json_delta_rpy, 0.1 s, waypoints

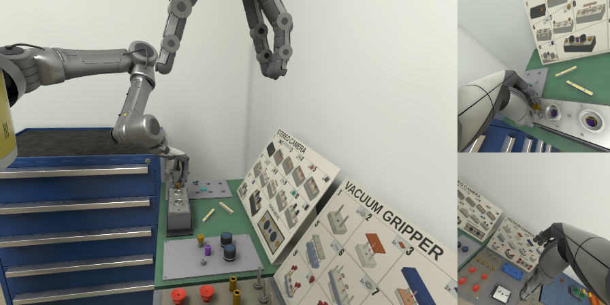R 569 -336 499, 0 0 -100, 100 0 0, 104, tips 9 -10 133, 25 112 135, 7 113 135, -11 113 131. L 526 228 89, 0 0 -100, -77 -64 0, 12, tips 16 -35 135, 26 -63 136, 6 -63 136, -11 -43 71. Base. Camera 516 -672 509, 19 93 -32, 98 -19 4

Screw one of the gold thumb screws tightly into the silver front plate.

{"right": {"position": {"x": 0.9, "y": -0.5, "z": -0.6}}, "left": {"position": {"x": 0.3, "y": -0.3, "z": -0.5}, "rotation": {"roll": 0.1, "pitch": 0.0, "yaw": -0.1}, "grip": 0.00, "thumb": {"thumb_x": 1.0, "thumb_y": -10.0, "thumb_z": -3.0}, "index": {"index_x": -1.0, "index_y": 4.0, "index_z": -2.0}, "middle": {"middle_x": 0.0, "middle_y": 3.0, "middle_z": -2.0}, "ring": {"ring_x": 0.0, "ring_y": -0.1, "ring_z": -1.5}}, "base": {"forward": 0.6, "left": -0.3, "turn_left": 0.0}}
